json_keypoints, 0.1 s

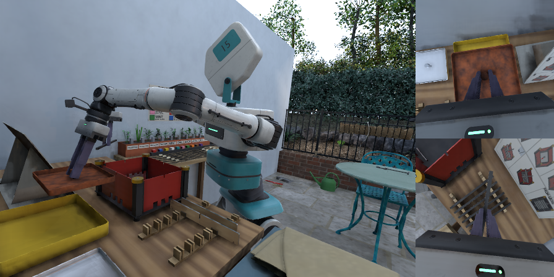R 598 -329 174, 4 13 -99, 96 -27 0, 10. L 652 111 163, 34 18 -92, 48 -88 0, 21. Base. Camera 500 822 387, -37 -92 -14, -93 36 7
{"right": {"points": [593.4, -345.1, 292.4, 583.9, -325.1, 173.5, 612.4, -333.1, 173.6]}, "left": {"points": [611.6, 89.0, 273.5, 661.9, 92.8, 162.7, 642.2, 129.0, 162.6]}, "base": [0.0, 0.0, 0.000]}

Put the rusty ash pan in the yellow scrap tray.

{"right": {"points": [593.3, -345.6, 292.9, 588.2, -326.7, 174.1, 607.4, -332.0, 174.1]}, "left": {"points": [641.8, 107.2, 230.1, 688.0, 120.2, 119.6, 678.6, 137.9, 119.6]}}
